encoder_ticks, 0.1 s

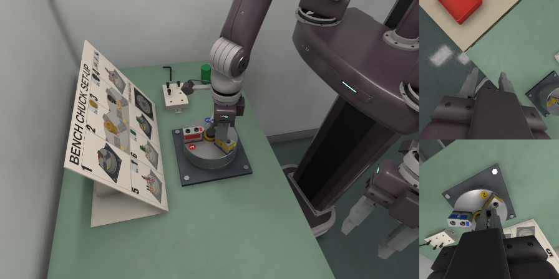R joints -26 33 35 83 1 28 -132, 428 -11 129, 0 1 -100, 40 92 1, 11. L joints 30 2 33 128 -13 -2 13, 337 348 229, 31 17 -94, 49 -87 1, 48. Torso joints 813. Base. Camera 633 372 624, -26 -58 -77, -93 37 4
1757,2427,2446,2997,2056,2367,549,11,2393,2067,2420,3500,1895,2020,2193,48,813,0,0,2048

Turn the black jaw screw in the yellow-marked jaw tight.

1758,2431,2443,2996,2057,2372,870,0,2393,2068,2419,3500,1895,2020,2194,48,813,0,0,2048
